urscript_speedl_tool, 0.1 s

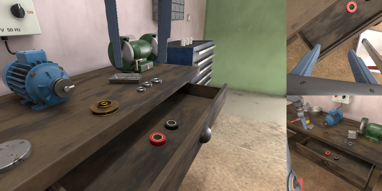R -7 48 296, -2 99 12, 98 -1 20, 70. Camera 409, -2 39 92, 100 5 0

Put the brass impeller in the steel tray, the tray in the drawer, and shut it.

speedl(in_tool([0.161, -0.083, 0.129, 0.05, 0.19, -0.02]), a=5)
rq_move(116)
